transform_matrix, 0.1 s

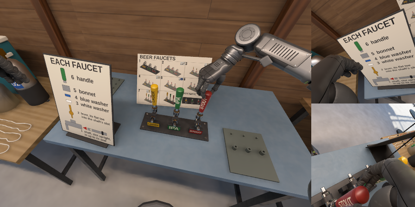R 443 -287 258, 0 -1 -100, -17 99 -1, 26, tips 13 26 124, 24 67 125, 6 67 124, -10 40 66, -21 39 59. L 342 270 423, 0 0 -100, -100 0 0, 96, tips 15 12 123, 21 -106 124, 4 -106 125, -13 -107 122, -28 -104 102. Base. Head -9 45. Camera 73 -13 619, 69 -11 -71, -16 -99 0
right matrix: -0.985 -0.171 -0.004 0.443 -0.171 0.985 -0.009 -0.287 0.005 -0.008 -1.000 0.258; gripper: 0.026; thumb: 0.013 0.026 0.124; index: 0.024 0.067 0.125; middle: 0.006 0.067 0.124; ring: -0.010 0.040 0.066; little: -0.021 0.039 0.059
left matrix: 0.001 -1.000 0.000 0.342 -1.000 -0.001 -0.004 0.270 0.004 0.000 -1.000 0.423; gripper: 0.096; thumb: 0.015 0.012 0.123; index: 0.021 -0.106 0.124; middle: 0.004 -0.106 0.125; ring: -0.013 -0.107 0.122; little: -0.028 -0.104 0.102
base: 0.000 0.000 0.000
head: -0.163 0.794

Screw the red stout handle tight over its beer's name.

right matrix: -0.939 0.344 -0.001 0.442 0.344 0.939 -0.008 -0.288 -0.002 -0.008 -1.000 0.258; gripper: 0.008; thumb: 0.019 0.064 0.107; index: 0.022 0.048 0.119; middle: 0.005 0.050 0.117; ring: -0.010 0.040 0.063; little: -0.020 0.039 0.056
left matrix: 0.001 -1.000 0.000 0.341 -1.000 -0.001 -0.004 0.269 0.004 0.000 -1.000 0.423
